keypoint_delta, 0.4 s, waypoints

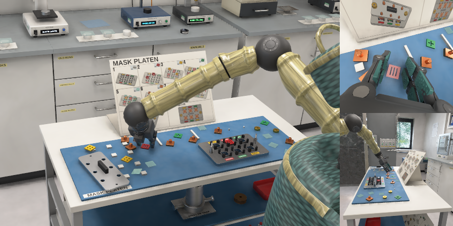R -35 925 1561, 14 77 63, 97 1 -23, 39. Camera 963, 3 46 89, 100 -6 0

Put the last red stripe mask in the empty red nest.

R500501500519500496481500505
